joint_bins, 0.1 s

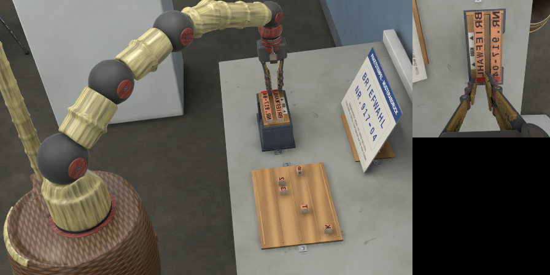R joints -22 59 13 44 0 64 -46, 781 308 124, 0 0 -100, -93 38 0, 21. Torso joints 278. Camera 6 -1232 1385, 24 73 -64, 90 -41 -13

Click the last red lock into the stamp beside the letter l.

128 127 128 129 128 128 128 25 128
